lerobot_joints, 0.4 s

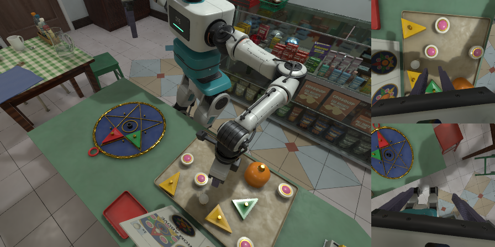R joints 121 39 -82 113 -56 104 -90, 332 -138 321, 0 0 -100, -17 -99 0, 128. L joints 54 95 -57 81 94 -87 -69, 335 637 102, 0 -1 -100, -83 -56 0, 34. Torso joints 355. Base. Camera 568 815 731, -32 -55 -77, -87 49 1
{"right_j1.pos": 121.3, "right_j2.pos": 38.8, "right_j3.pos": -82.2, "right_j4.pos": 112.7, "right_j5.pos": -55.9, "right_j6.pos": 104.2, "right_j7.pos": -90.4, "right_grip.pos": 100, "left_j1.pos": 53.7, "left_j2.pos": 95.1, "left_j3.pos": -57.3, "left_j4.pos": 81.3, "left_j5.pos": 93.9, "left_j6.pos": -87.2, "left_j7.pos": -69.3, "left_grip.pos": 27, "t1.pos": 355.3, "forward.pos": 0.0, "left.pos": 0.0, "turn_left.pos": 0.0}

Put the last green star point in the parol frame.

{"right_j1.pos": 121.4, "right_j2.pos": 38.7, "right_j3.pos": -82.2, "right_j4.pos": 112.6, "right_j5.pos": -55.9, "right_j6.pos": 104.2, "right_j7.pos": -90.4, "right_grip.pos": 100, "left_j1.pos": 51.0, "left_j2.pos": 95.8, "left_j3.pos": -60.4, "left_j4.pos": 63.8, "left_j5.pos": 97.1, "left_j6.pos": -83.3, "left_j7.pos": -92.8, "left_grip.pos": 27, "t1.pos": 355.3, "forward.pos": 0.0, "left.pos": 0.1, "turn_left.pos": 0.0}
